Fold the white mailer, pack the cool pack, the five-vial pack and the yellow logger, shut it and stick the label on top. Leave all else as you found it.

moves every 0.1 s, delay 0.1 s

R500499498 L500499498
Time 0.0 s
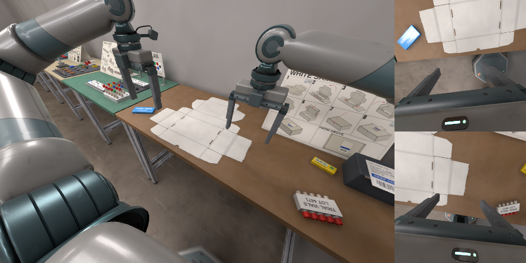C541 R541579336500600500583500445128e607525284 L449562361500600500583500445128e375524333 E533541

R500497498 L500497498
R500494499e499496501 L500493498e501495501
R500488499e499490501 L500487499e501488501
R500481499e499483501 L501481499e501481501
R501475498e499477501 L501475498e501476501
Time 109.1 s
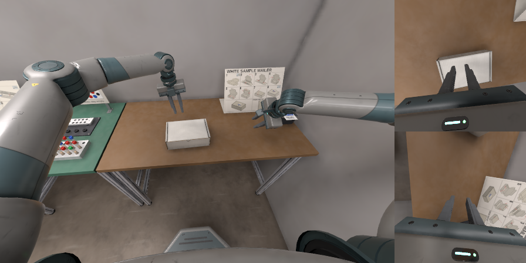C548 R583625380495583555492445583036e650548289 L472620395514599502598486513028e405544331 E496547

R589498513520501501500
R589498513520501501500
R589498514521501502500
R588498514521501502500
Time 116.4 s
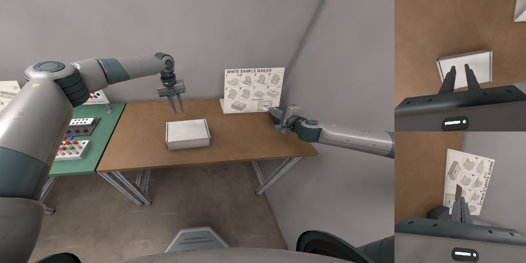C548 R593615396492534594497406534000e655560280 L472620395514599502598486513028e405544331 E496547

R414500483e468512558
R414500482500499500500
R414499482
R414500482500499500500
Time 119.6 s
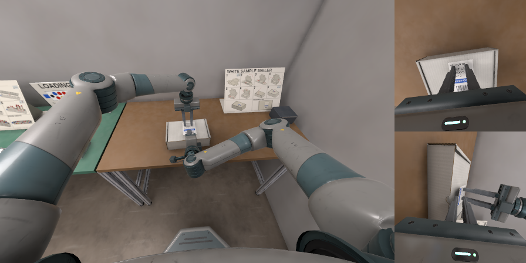C548 R487637372488534593496406534014e574596333 L484641391500600500599500512028e423553335 E496547

R500496498
R502493489e499497501
R506488480e501497501 L500501499
R520483477e515493500 L500493498
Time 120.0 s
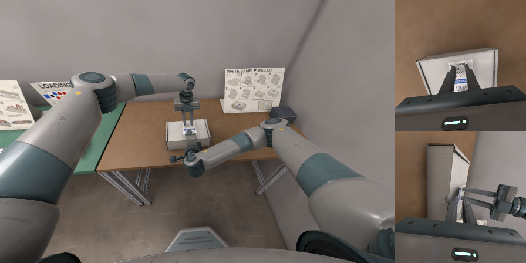C548 R487635370488534593496406534014e574595334 L484641391500600500599500512028e423553335 E496547

R535479482e532488499 L500486495
R543478492496500499500e543480498 L502483480
R543478499491500499500e548472498 L505487466
R539479503487500498500e548466498 L504499467
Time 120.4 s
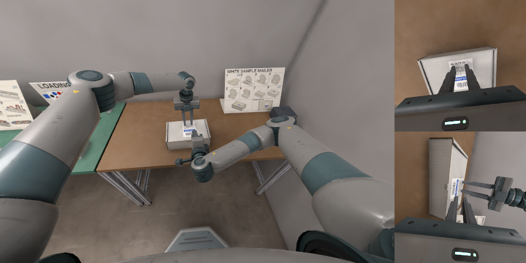C548 R497629364488537592495407536014e585590333 L485638387500600500599500513028e420549334 E496547

R537479506486500498540e547463496 L502510479
R535480508485500498540 L500514493
R534480510485500498540 L500513498
R533480511485500498510 L500508499
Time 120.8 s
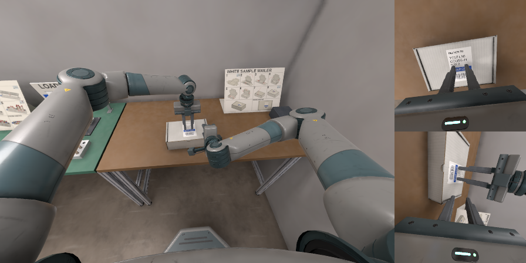C548 R510623367489551585493414551059e600578332 L486640381500600500599500513028e418551334 E496547

R531481510486500498500 L500501498
R522486506489500499500 L499492497
R511492503 L500484493e500490500
L502482480e493485498
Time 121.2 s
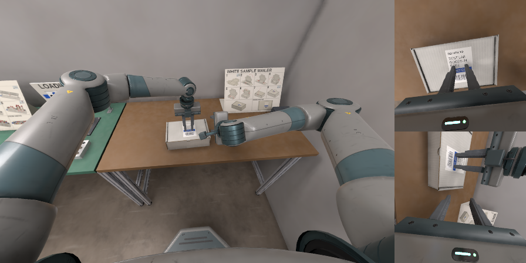C548 R519617370489564577492423563060e610568328 L485641381500600500599500513028e417550334 E496547

L503489465e489486497
L503500467e491497498
L501510478e495506499
L500513491e501512501
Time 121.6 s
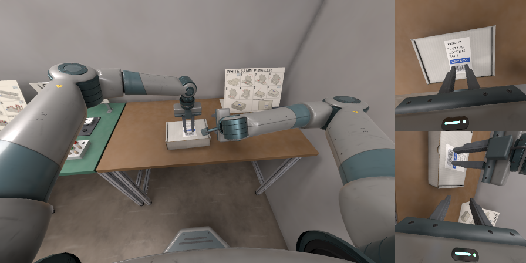C548 R519617370490565576492424564060e610568328 L487638372500600501599500512028e414547333 E496547

L500513497e503510501
L500508499
L500500499
L499481499
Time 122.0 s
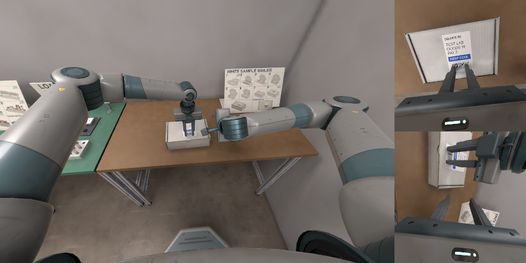C548 R519617370490565576492424564060e610568328 L487641371500600500599500513028e415548333 E496547

L498464499500500500532
L491456498
L483460496
L476466495e478479492
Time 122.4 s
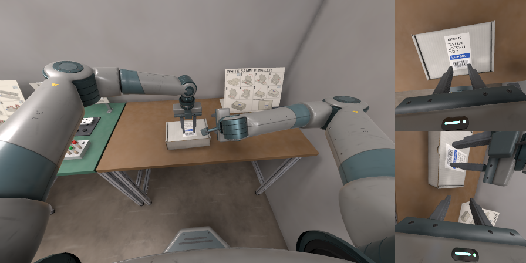C548 R519617370490564576492424564060e610568328 L486631371500600500599500512060e411542332 E496547

L472469495
L470472495
L468476495
L467479495
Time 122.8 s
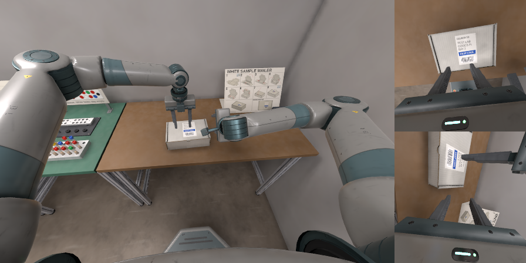C548 R519617370490564576492424564060e610568328 L477622370500600500599500513060e403536329 E496547

L468481495
L477486496
L487492496
hold
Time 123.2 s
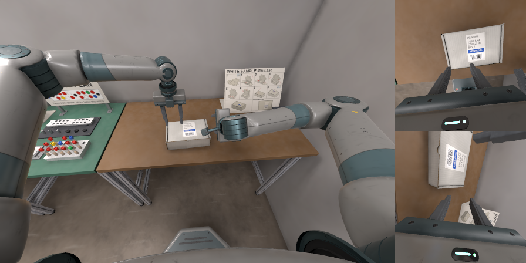C548 R519617370490564576492424564060e610568328 L468616369500600500599500513060e395534325 E496547

hold
hold
hold
hold
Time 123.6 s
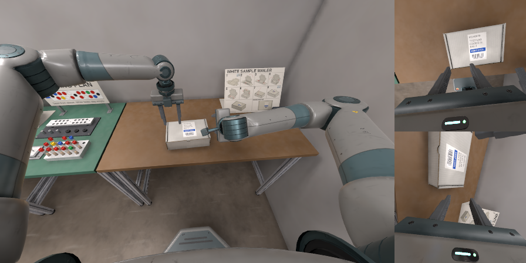C548 R519617370490564576492424564060e610568328 L467616369500600500599500512060e395534325 E496547

R500500499
R501500499
hold
hold
hold
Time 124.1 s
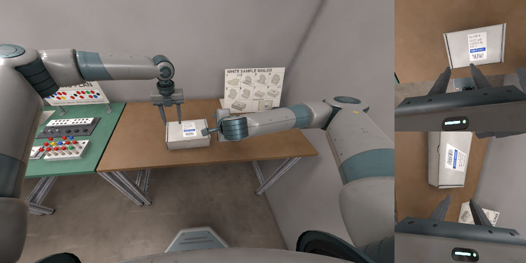C548 R520617371490564576492424564060e611568328 L467616369500600500599500512060e395534325 E496547

hold
hold
hold
hold
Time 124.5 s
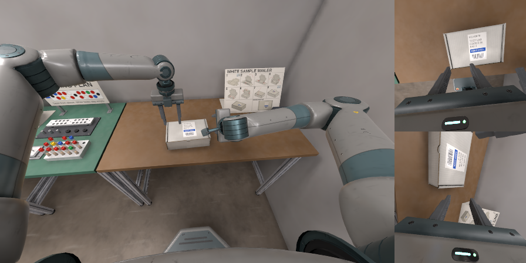C548 R520617371490564576492424564060e611568328 L467616369500600500599500512060e395534325 E496547

hold
hold
hold
hold
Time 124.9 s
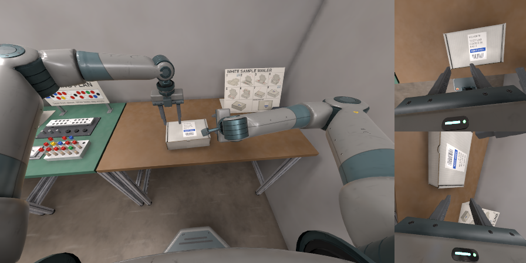C548 R520617371490564576492424564060e611568328 L467616369500600500599500512060e395534325 E496547

done
